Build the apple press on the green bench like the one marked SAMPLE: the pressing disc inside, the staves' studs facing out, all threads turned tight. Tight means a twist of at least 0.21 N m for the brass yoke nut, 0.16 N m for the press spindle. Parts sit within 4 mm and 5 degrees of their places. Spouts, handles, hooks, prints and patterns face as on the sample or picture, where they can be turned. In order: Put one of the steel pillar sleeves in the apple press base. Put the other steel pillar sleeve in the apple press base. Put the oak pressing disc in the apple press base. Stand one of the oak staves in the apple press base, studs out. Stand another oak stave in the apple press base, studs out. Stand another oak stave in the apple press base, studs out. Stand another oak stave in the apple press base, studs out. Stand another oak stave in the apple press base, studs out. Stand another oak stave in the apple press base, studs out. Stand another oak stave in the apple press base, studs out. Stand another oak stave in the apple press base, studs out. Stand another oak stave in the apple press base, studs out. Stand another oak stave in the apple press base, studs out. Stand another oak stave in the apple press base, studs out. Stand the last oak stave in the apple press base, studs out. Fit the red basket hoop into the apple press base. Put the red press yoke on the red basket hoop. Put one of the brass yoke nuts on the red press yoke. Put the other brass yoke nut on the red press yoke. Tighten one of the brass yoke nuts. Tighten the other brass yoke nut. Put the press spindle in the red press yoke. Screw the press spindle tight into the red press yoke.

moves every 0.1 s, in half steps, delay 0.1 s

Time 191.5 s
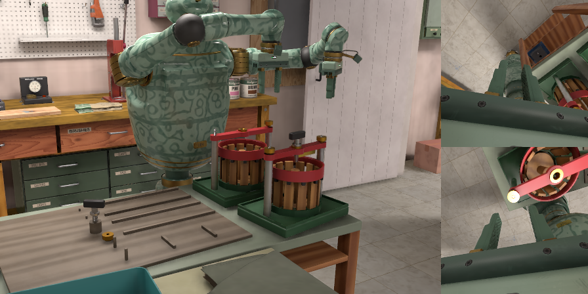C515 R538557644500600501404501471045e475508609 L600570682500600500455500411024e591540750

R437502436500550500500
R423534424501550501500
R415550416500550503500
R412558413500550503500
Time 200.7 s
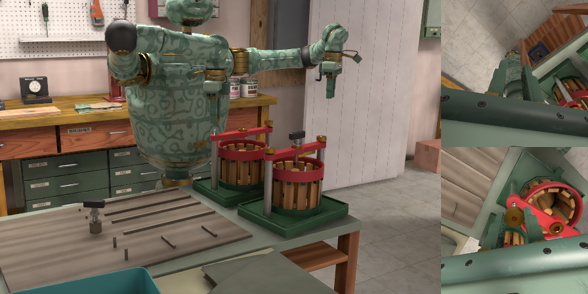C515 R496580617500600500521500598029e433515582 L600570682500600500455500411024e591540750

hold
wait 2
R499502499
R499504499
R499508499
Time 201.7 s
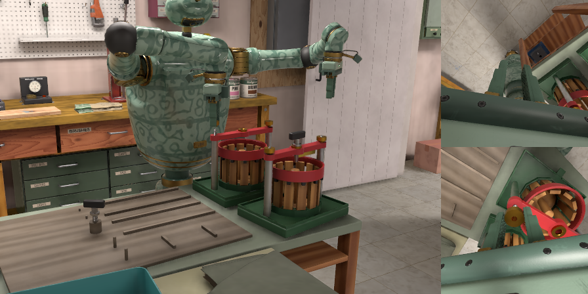C515 R495583617500600500521500598029e433516582 L600570682500600500455500411024e591540750

R499516501
R500518500
R500522500
R500526500
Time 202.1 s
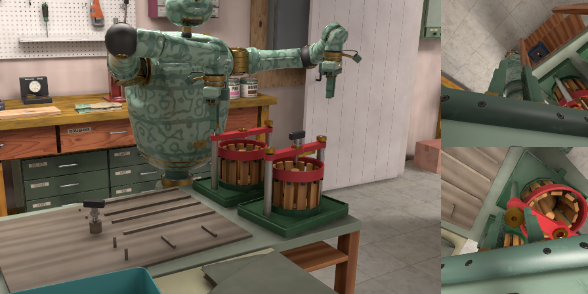C515 R495585617501600500521500598030e433518581 L600570682500600500455500411024e591540750

R499522499
hold
hold
R496508498501500501516
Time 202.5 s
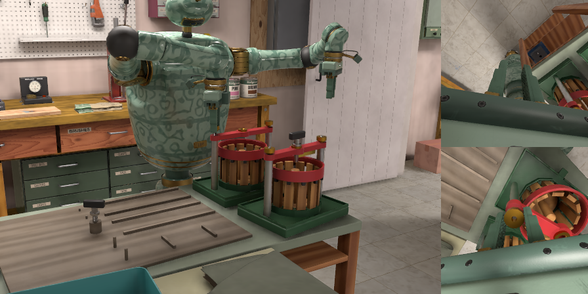C515 R496587617501600500521500598029e433519581 L600570682500600500455500411024e591540750

hold
hold
hold
R500498503 L497500500500494500519
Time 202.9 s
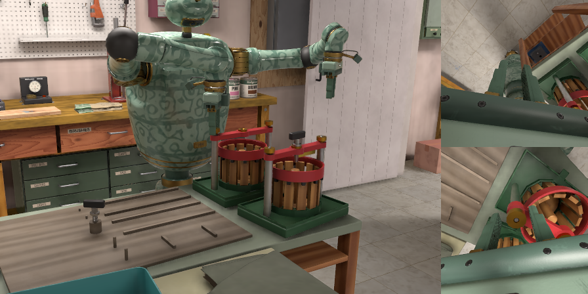C515 R495588616500600501521499598045e433519581 L600570682500600500455500411024e591540750

L490500495500484500500
L481502488500466500500
L468504481500444500500
L457504475500424500500
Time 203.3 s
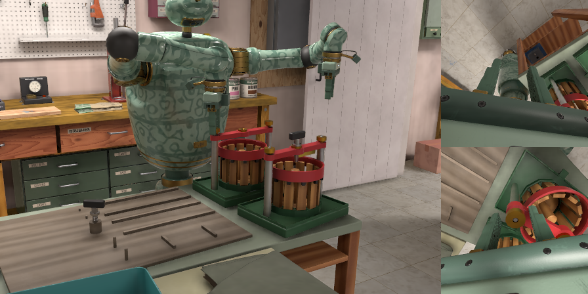C515 R495588617500600500521500598045e434519581 L596571680500600500478500402043e592539748

L448506469499410499500
L444508467500402500500
L443508466500398500500
L443506466500398500500
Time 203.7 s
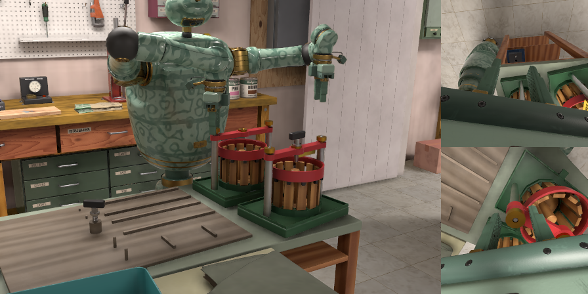C515 R495588617500600500521500598045e434519581 L585573673500600500544500410043e592535743

L443506466500398500500
L443508466500398500500
L441508467500396500500
L443508466500398500500
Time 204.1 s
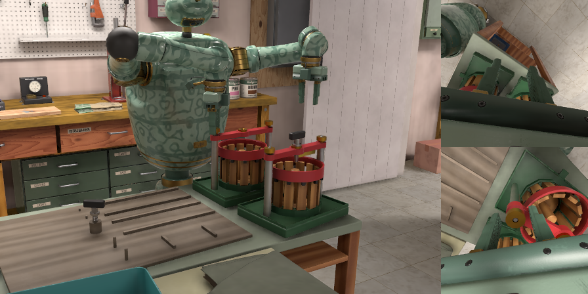C515 R495588617500600500521500598045e434519581 L575574666501600500589499455043e592529735

L442508465499396501500
L443508466499396501500
L441506467499396501500
L441506467500398500500
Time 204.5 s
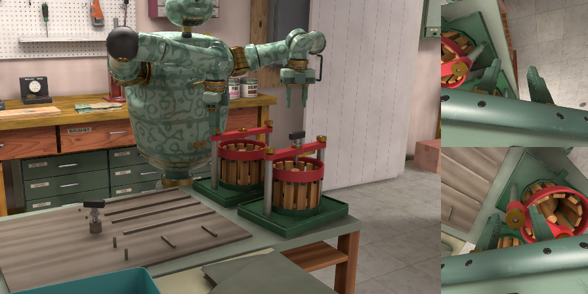C515 R495588617500600500521500598045e434519581 L561576658500600500593500536043e590521725

L443506466500398500500
L443508466499396501500e475462444
L443508466499398501500e473462448
L446506469500404500500e469462447
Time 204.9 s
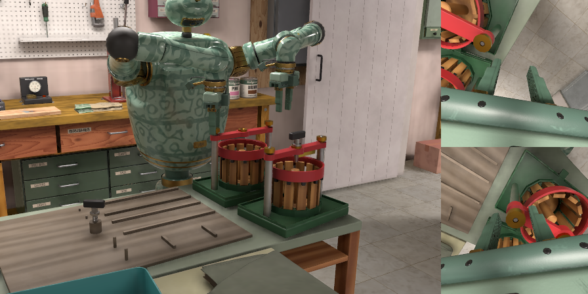C515 R495588617500600500521500598045e434519581 L551578652500600500552500585043e585512713

L453504470500414500500
L462504478500430500500
L475502485499454501500
L486500494497474500500
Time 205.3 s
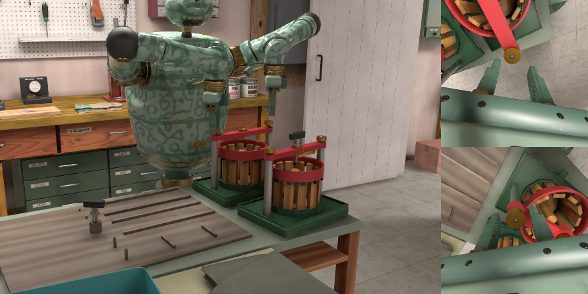C515 R495588617500600500521500598045e434519581 L542579646500600501498499600043e579506705

L493500498
hold
hold
hold
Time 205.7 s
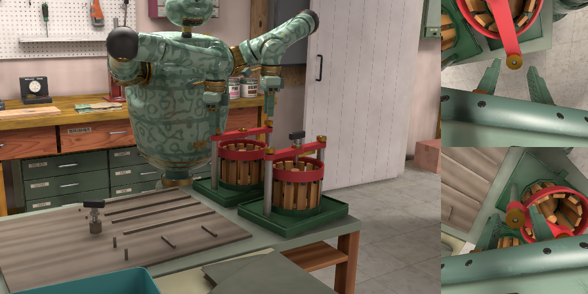C515 R495588617500600500521500598045e434519581 L541579646500600499491501600043e578505704

L500504500
R500496500 L500510500
R500494500 L499518501
R500494500 L500522503
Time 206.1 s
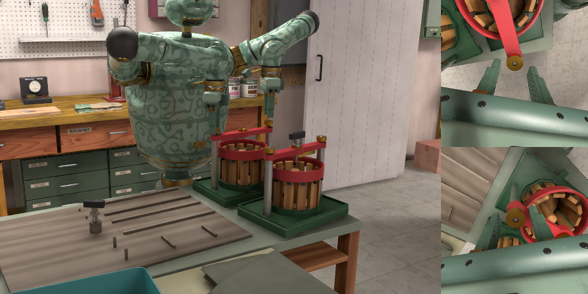C515 R495587616500600500521500598045e433519581 L541581645500600499491501600043e579506704

R500494503 L500526503
L499524501
L499518501
L500510500
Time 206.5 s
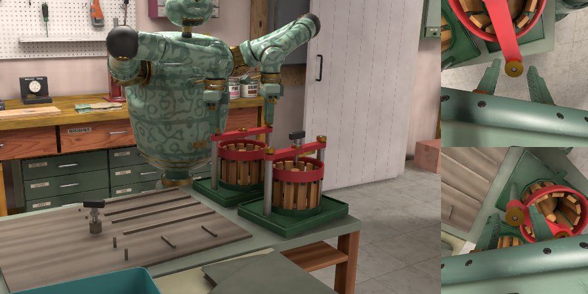C515 R495587617500600500521500598045e433519581 L541586646500600500491501600043e580509702

hold
R500500500
hold
hold
R499498501499500501460 L499498501500500500460
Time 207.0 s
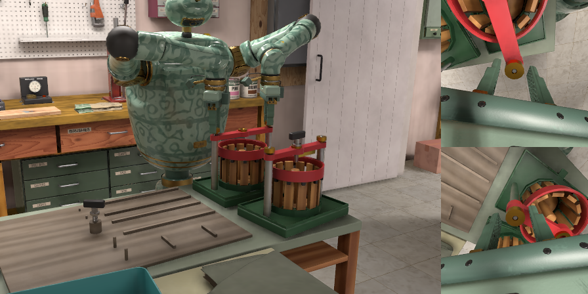C515 R495587617500600500521500598045e434519581 L541587646500600499491501600041e580509702

R499498501499500501460 L499498501500500500460
R500498500500500500460 L499500501500500500472
hold
R499500499499508499500 L499500501500508500500
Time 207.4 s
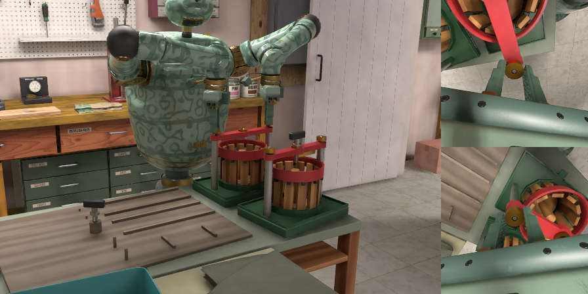C515 R495587617500600500522500598029e434518581 L541587646500600499491501600028e580509702

R499500499499548499500 L499500501500546500500
R499500499500592500500 L499500501500590500500
R499500499500614500500e501508499 L499500501501614501500
R499500499500618500500 L500500500501618501500
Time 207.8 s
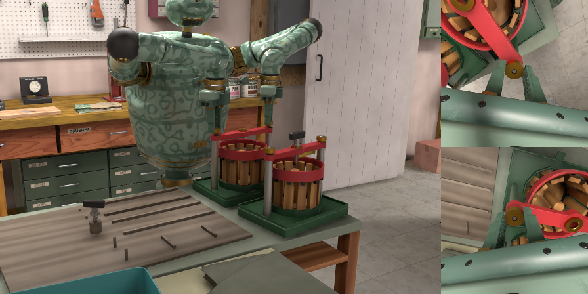C515 R495587617500600500568500574029e434520581 L541587646500600500543500590028e582515702

R499500499499620499500 L500500500500618500500
R497500497499622499500 L499500499500618500500
R497500497500622500500 L499500499499618501500
R497500497500620500500 L499500499499618501500
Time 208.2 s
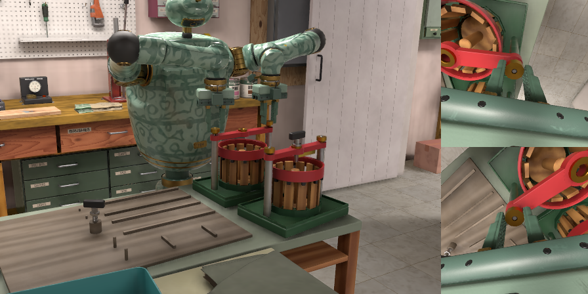C515 R496587617500600500600500497029e434523580 L541587646500600500596500527028e585523702

R497500497500620500500 L499500499500618500500e511550497
R497500497500622500500 L499500499500618500500
R494500497499620499500 L496500498499618501500
R494500497497618500500 L496500498499618501500
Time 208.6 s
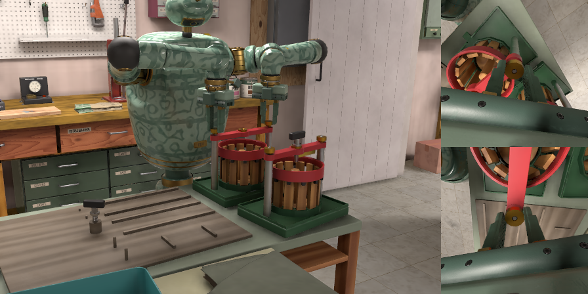C515 R496587617501600500555500417029e434526579 L541587646500600500577499436028e587533701

R494500497499620501500 L496500498500616500500
R494500500500622500500 L496500498500618500500
R494500500500622500500 L496500498500620500500e500548494
R494500500500620500500 L494500500500618500500
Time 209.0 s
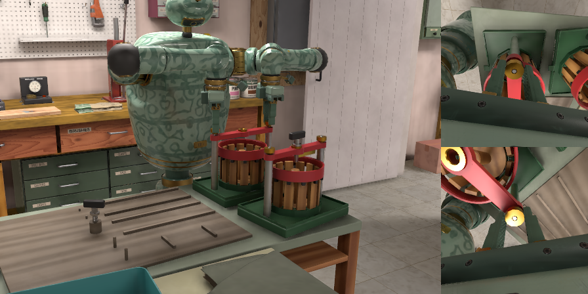C515 R496587617501600500474500404029e434531578 L541587646501600500503500400028e587541700

R494500500500620500500 L494500500499618501500
R494500500500620500500 L494500500500620503500e495548491
R493500501500620500500 L496500501501620501500
R494500503501622501500 L496500501500620500500
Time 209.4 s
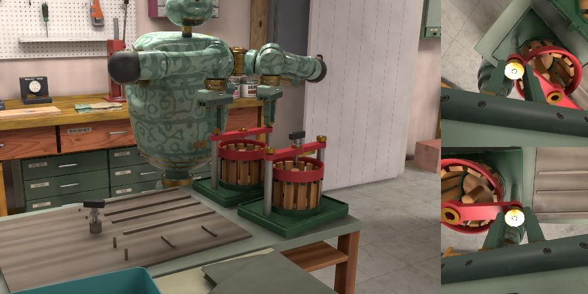C515 R496587616500600499410500456029e435535577 L541587645500600500427500432028e587550699

R494500503501622501500 L496500501499618501500e494524494
R496500501500620500500 L496500501499618501500e497512497
R497500503500620500500 L496500501499620501500e499506501
R497500503500620500500 L497500503500618500500e500500503
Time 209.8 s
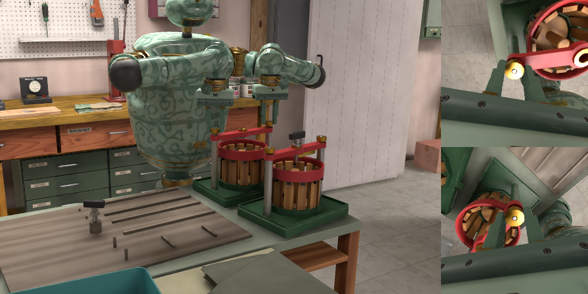C515 R496587616500600500405500530029e435541577 L541587645501600499400501500028e586553698

R497500503501620499500 L497500503500618500500e500500500
R497500503501612499500 L497500503501612501500e500500500
R499500501500572500500 L499500501501572501500
L499500501500528500500
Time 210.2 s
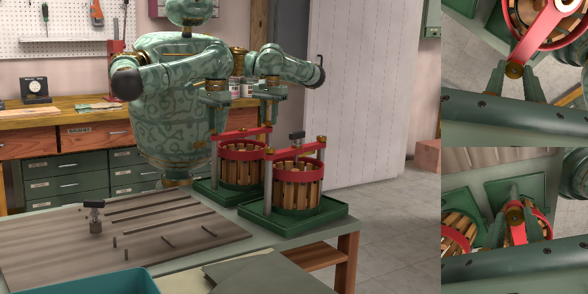C515 R495587616500600500449500586029e436546577 L541587645500600499425501566028e586554698

R499500501
hold
R499500501500500500514 L499500501500500500515
hold
hold
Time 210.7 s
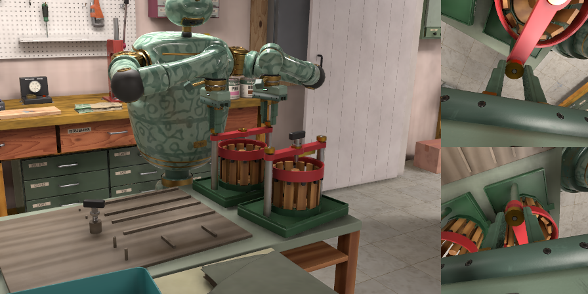C515 R495587617500600500451500587043e436547577 L541587646500600499427501568043e586554698

hold
R499498501500492500500 L499498501500492500500
R499498501500452500500 L499498501500452500500
R500500500500410500500 L501498501500410500500
